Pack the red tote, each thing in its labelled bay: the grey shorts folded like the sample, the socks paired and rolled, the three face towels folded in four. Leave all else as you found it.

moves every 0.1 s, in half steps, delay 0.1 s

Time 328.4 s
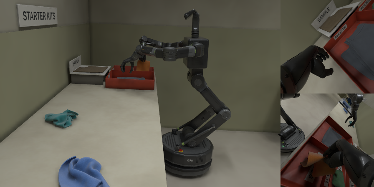C517 R512605887500600500497500400000t512536624i523551626m501551626r487548622l472549609e580578934 L476610766492600503594508467040t515481624i521426625m504426625r487425622l473423609e553562695

R500448448
R499452445
R500454443e469486486
R501458439
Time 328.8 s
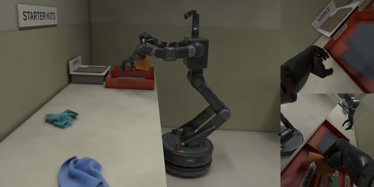C517 R511596877500600500497500400000t512536624i523550626m501551626r487548622l472549609e574576931 L476610766492600503594508467040t515481624i521426625m504426625r487425622l473423609e553562695

R500462437
R500468435
R499476432
R500484430
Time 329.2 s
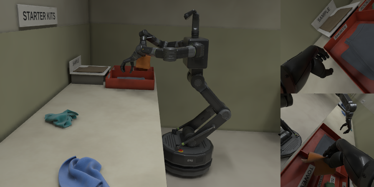C517 R511590865500600500498500400000t512536624i523550626m501551626r487548622l472549609e567574927 L476610765492600503594508467040t515481624i521426625m504426625r487425622l473423609e553562695

R500494429
R500502429
R501514431
R501524439497500501500
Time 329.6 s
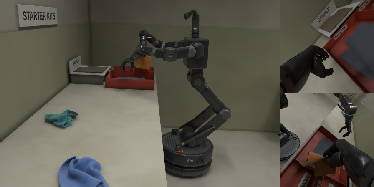C517 R511589852500600501497501400000t512536624i523550626m501551626r487548622l472549609e561575921 L476610765492600503594508467040t515481624i521426625m504426625r487425622l473423609e553562695

R501542465496500501500
R502554494493500502500
R502556526489500501500
R504548546487500500500
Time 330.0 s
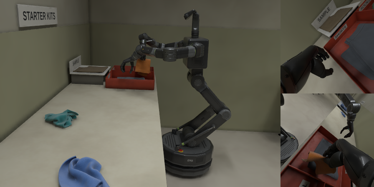C517 R511598846500600498498498400000t512536624i523551626m501551626r487548622l472549609e559579919 L476610765492600503594508467040t515481624i521426625m504426625r487425622l473423609e553562695

R504538558487500500500
R505534563489500501500e548506534
R504530564491500501500m504488494
R505532563491500501500
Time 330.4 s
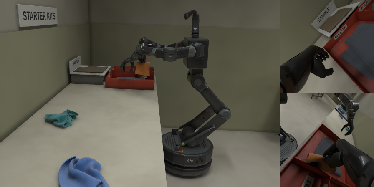C517 R511606857500599490498490401000t512536624i523551626m502551626r487548622l472549609e568583925 L476610765492600503594509467040t515481624i521426625m504426625r487425622l473423609e553562695

R504536558
R503542556494500500500
R503548549494500500500i495479490
R503552541
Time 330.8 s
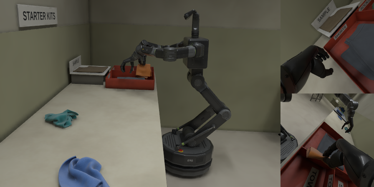C517 R511613868499599485498485401000t514537624i523550626m508552627r487548622l472549609e576584930 L476610765492600503594509467040t515481624i521426625m504426625r487425622l473423609e553562695

R502554532498500499500
R503550522
R503550516
R502546513
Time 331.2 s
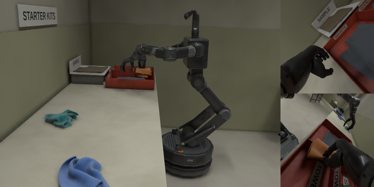C517 R512623874500598483498483402000t514536624i523550626m508552627r487548622l472549609e580587931 L476610766492600503594508467040t515481624i521426625m504426625r487425622l473423609e553562695

R502542513
R502538513
R503534511
R503530511
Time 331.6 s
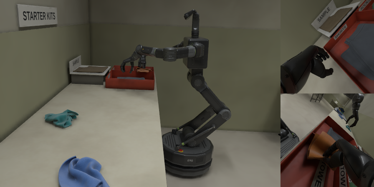C517 R512632876500598483497483402000t514536624i523550626m508552627r487548622l472549609e582590931 L476610766492600503594508467040t515481624i521426625m504426625r487425622l473423609e553562695

R503524509
R501520509
R502516507
R502514507
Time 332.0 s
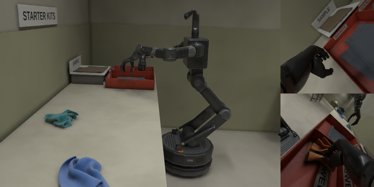C517 R512637878500599483498483402000t514536624i523550626m508552627r487548622l472549609e583591930 L476610766492600503594508467040t515481624i521426625m504426625r487425622l473423609e553562695

hold
hold
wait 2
R501498503
R502498507
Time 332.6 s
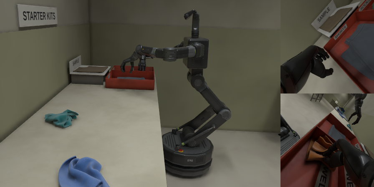C517 R512638879500599483498483402000t514536624i523550626m508552627r487548622l472549609e583592930 L476610766492600503594508467040t515481624i521426625m504426625r487425622l473423609e553562695

R502498513502500501500
R503498516504500501500
R503498522506500500500e500486506
R502498526506500500500
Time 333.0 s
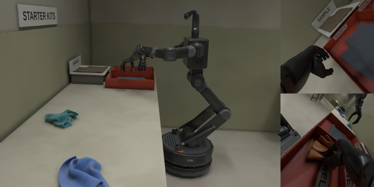C517 R512639882499599484498484401000t514536624i523550626m508552627r487548622l472549609e583591931 L476610766492600503594508467040t515481624i521426625m504426625r487425622l473423609e553562695

R501500528506500500500
R501502528508500501500
R503500528511500499500
R503500528511500499500
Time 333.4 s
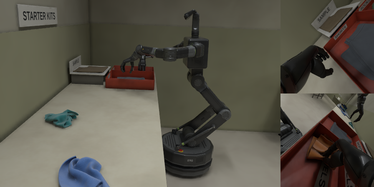C517 R512639888499599489498489401000t514536624i523550626m508552627r487548622l472549609e584589932 L476610766492600503594508467040t515481624i521426625m504426625r487425622l473423609e553562695

R503500528511500499500
R501502528511500499500
R501502528511500499500
R503504528511500499500
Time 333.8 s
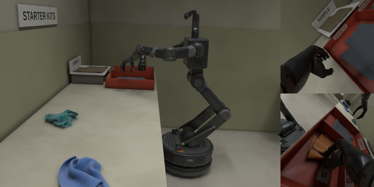C517 R512640893500600496497496400000t514536624i523550626m508552627r487548622l472549609e584588932 L476610766492600503594508467040t515481624i521426625m504426625r487425622l473423609e553562695

R504504527513498500500
R504504527513498500500
R503504524510500501500
R502504520508502501500
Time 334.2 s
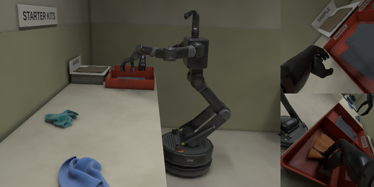C517 R512641899500600503498503400000t514536624i523550626m508552627r487548622l472549609e584587933 L476610766492600503594508467040t515481624i521426625m504426625r487425622l473423609e553562695

R501502515506500500500
R501502511506500500500
hold
hold
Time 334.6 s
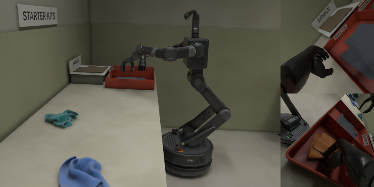C517 R512641902500600507498507400000t514536624i523550626m508552627r487548622l472549609e584586933 L476610766492600503594508467040t515481624i521426625m504426625r487425622l473423609e553562695

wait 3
R503490499498500499500
R501480496
R502466492496500501500
R502456488496500501500
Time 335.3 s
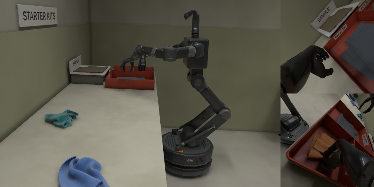C517 R512640902500600506498506400000t514536624i523550626m508552627r487548622l472549609e584586933 L476610766492600503594508467040t515481624i521426625m504426625r487425622l473423609e553562695

R499442483494500500500
R497434478492500499500
R496430473
R495430469496500501500
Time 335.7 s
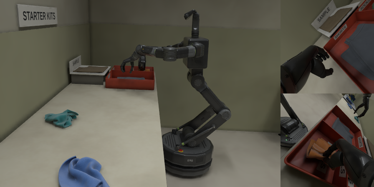C517 R512631899500600502498502400000t514536624i523550626m508552627r487548622l472549609e584584934 L476610766492600503594508467040t515481624i521426625m504426625r487425622l473423609e553562695

R495432463e482482498
R492436460
R491438455
R490438455
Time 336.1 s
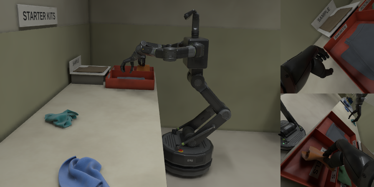C517 R511620894500600500498500400000t514536624i523550626m508552627r487548622l472549609e581581934 L476610766492600503594508467040t515481624i521426625m504426625r487425622l473423609e553562695

R492438453
R492438453
R492440453
R493442456
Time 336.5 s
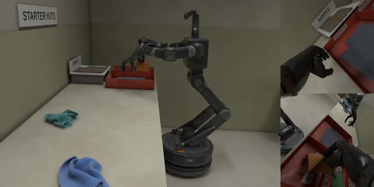C517 R509608885500600500498500400000t514536624i523550626m508552627r487548622l472549609e576579931 L476610766492600503594508467040t515481624i521426625m504426625r487425622l473423609e553562695

R494448460
R497456465
R496468473
R498476480
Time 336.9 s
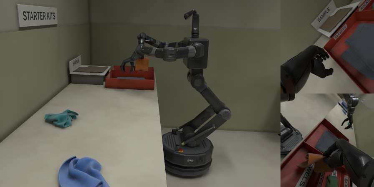C517 R507598877500600500498500400000t514536624i523550626m508552627r487548622l472549609e570577928 L476610765492600503594508467040t515481624i521426625m504426625r487425622l473423609e553562695

R499486489
hold
hold
hold
